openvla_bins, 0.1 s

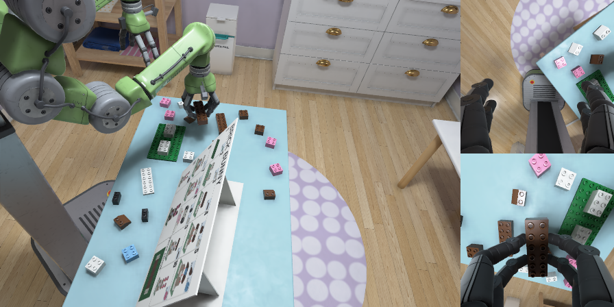R -98 -139 1016, -6 66 75, -97 15 -21, 24, tips 19 -20 145, 18 20 146, -18 20 146, -18 -20 146. L -306 -337 1052, -7 66 75, 71 56 -43, 126, tips 18 74 147, 18 -74 147, -18 -74 147, -18 74 147. Base. Camera 1498, 7 -66 -75

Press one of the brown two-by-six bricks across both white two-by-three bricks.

112 133 121 127 138 140 19 128 128 128 128 128 128 128 128 128 128 128 128 128 128 128 128 128 128 255 128 128 128 128 128 128 128 128 128 128 128 128 128 128 128
